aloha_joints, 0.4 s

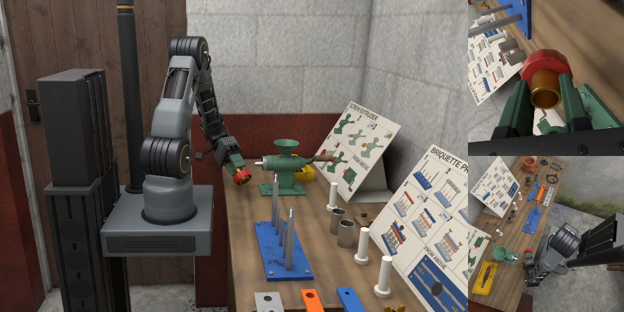R joints -72 28 123 -42 77 -112, 260 225 905, 46 -70 -54, -28 47 -84, 31. Torso joints 459. Base. Camera 213 -995 1366, 3 95 -32, 100 -3 1
[-1.262, 0.484, 2.146, -0.731, 1.352, -1.947, 0.33, 0.459, 0.000, 0.000, 0.000]

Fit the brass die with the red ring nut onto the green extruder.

[-1.485, 0.565, 2.293, -1.156, 1.406, -1.823, 0.00, 0.459, 0.000, 0.000, 0.000]
